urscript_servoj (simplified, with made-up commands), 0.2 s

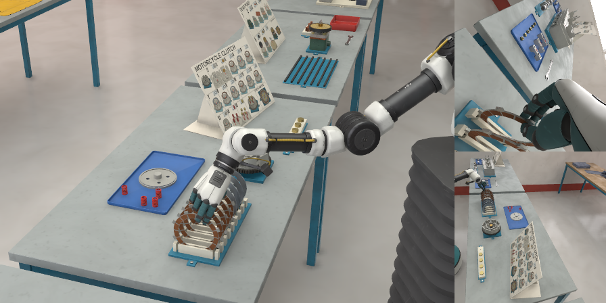R joints 50 -6 47 20 -62 -71, 698 -120 132, 34 -17 -92, 46 89 0, 0, tips 15 40 123, 24 54 125, 6 54 125, -10 40 61, -21 40 55. Torso joints 448. Base. Camera 890 1239 1054, -16 -87 -47, -98 18 1
servoj([0.8795, -0.0973, 0.8243, 0.3543, -1.0795, -1.2389])
rq_move(255)
set_thumb([0.015, 0.040, 0.123])
set_index([0.024, 0.054, 0.125])
set_middle([0.006, 0.054, 0.125])
set_ring([-0.010, 0.040, 0.061])
set_little([-0.021, 0.040, 0.055])
set_torso([0.448])
set_base([0.000, 0.000, 0.0000])

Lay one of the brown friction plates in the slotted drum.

set_thumb([0.017, 0.055, 0.118])
set_index([0.022, 0.046, 0.122])
set_middle([0.006, 0.048, 0.122])
set_ring([-0.010, 0.041, 0.059])
set_little([-0.021, 0.040, 0.053])
set_base([0.000, 0.000, -0.0001])
